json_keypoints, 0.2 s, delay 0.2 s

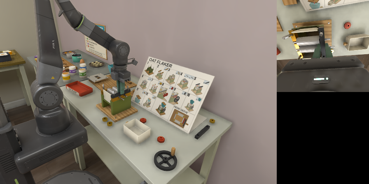R 388 -105 1003, 0 1 -100, 0 -100 -1, 15. Base. Camera -84 -776 1431, 59 66 -47, 76 -66 2
{"arm": {"points": [387.8, -105.6, 1122.9, 387.6, -87.5, 1003.0, 387.6, -122.4, 1002.8]}, "base": [0.0, 0.0, 0.000]}

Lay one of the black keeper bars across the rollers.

{"arm": {"points": [388.2, -105.7, 1122.6, 387.9, -80.1, 1002.8, 387.9, -129.9, 1002.5]}, "base": [-0.1, 0.1, 0.000]}
